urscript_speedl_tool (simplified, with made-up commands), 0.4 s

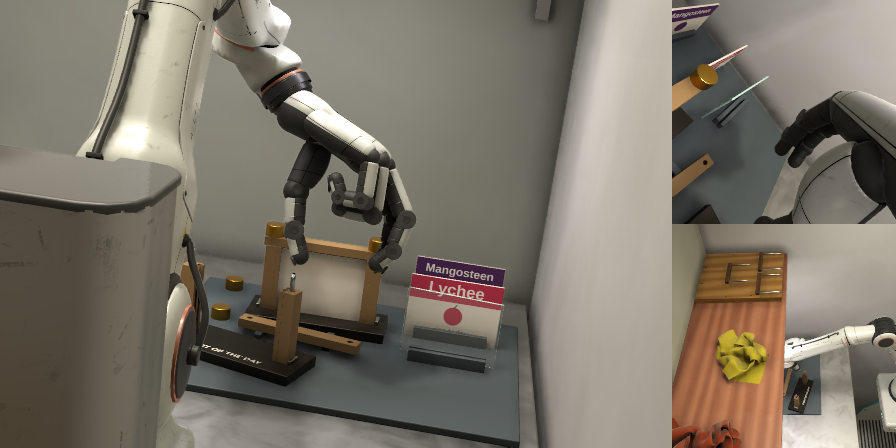R 52 402 1303, 2 95 -33, 100 -3 -4, 74, tips 22 19 177, 34 117 178, 9 113 178, -14 57 94, -30 56 85. Base. Camera 563, 3 27 96, 99 -12 0

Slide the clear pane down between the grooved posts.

speedl(in_tool([0.038, 0.076, 0.001, -0.18, 0.17, -0.64]), a=5)
rq_move(174)
set_thumb([0.000, 0.027, 0.000])
set_index([0.000, -0.038, 0.000])
set_middle([0.000, -0.038, 0.000])
set_ring([0.000, 0.000, 0.000])
set_little([0.000, 0.000, 0.000])
set_base([0.000, 0.000, 0.000])
